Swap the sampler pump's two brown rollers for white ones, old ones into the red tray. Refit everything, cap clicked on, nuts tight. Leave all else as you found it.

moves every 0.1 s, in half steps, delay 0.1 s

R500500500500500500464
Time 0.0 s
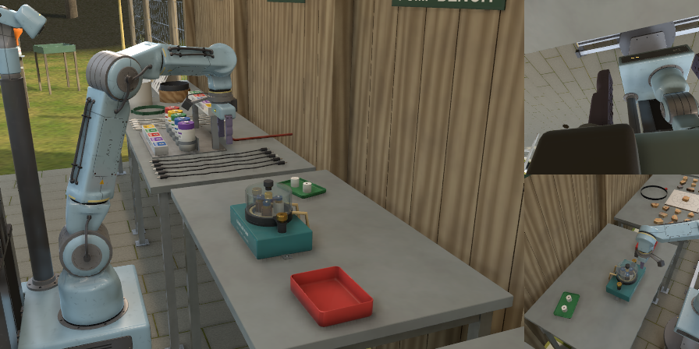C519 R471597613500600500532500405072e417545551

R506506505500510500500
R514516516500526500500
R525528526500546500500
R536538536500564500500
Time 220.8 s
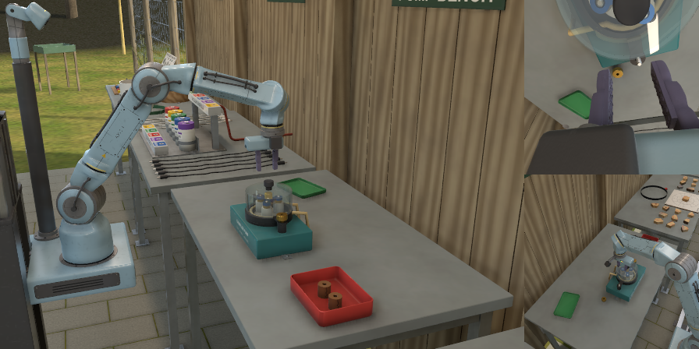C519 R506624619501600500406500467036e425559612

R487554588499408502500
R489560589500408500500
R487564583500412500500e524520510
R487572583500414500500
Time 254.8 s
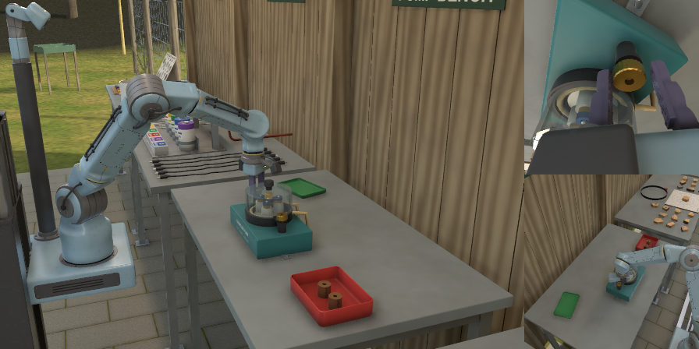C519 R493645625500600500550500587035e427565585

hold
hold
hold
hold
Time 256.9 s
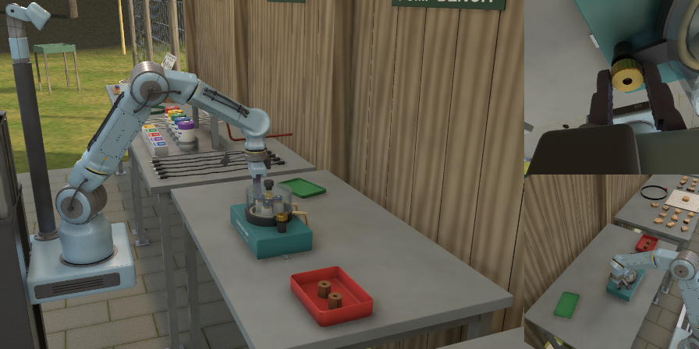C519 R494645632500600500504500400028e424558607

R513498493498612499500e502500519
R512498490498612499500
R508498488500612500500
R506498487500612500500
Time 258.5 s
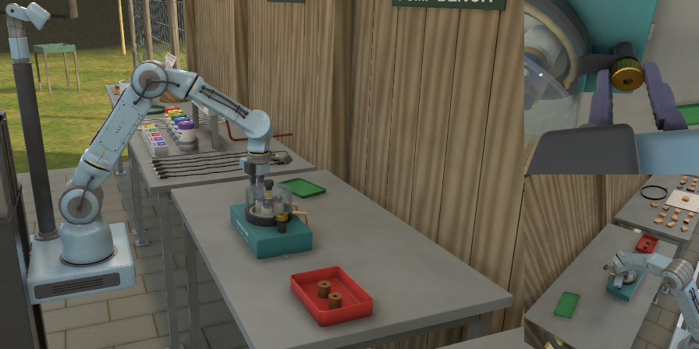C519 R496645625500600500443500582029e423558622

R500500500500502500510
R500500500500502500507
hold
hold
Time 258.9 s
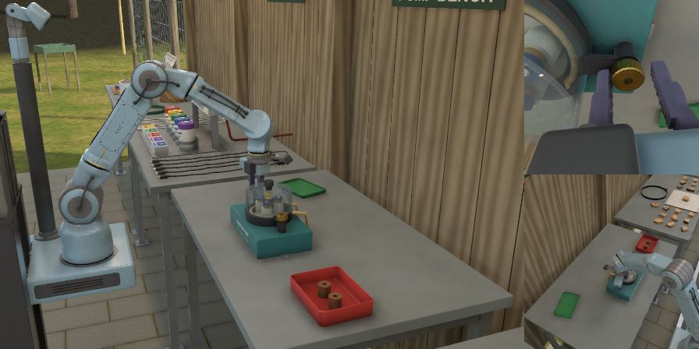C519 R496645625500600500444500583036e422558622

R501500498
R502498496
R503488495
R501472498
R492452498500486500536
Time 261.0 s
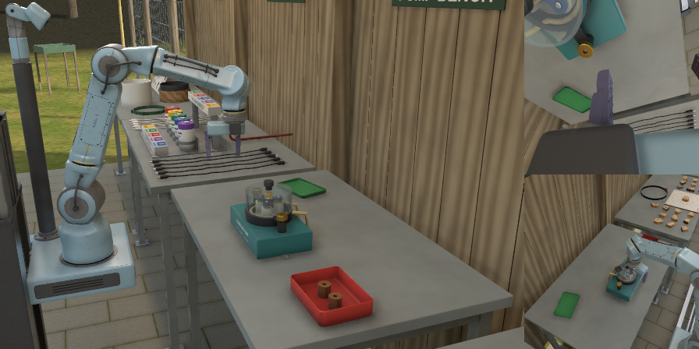C519 R480613619500600500400500494072e399546614

hold
hold
hold
hold
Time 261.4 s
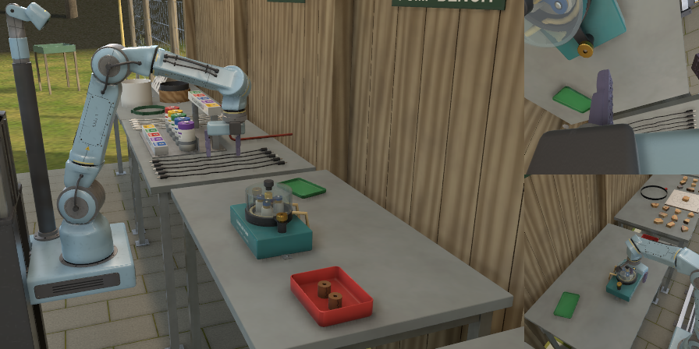C519 R480613619500600500400500494072e399546614

done
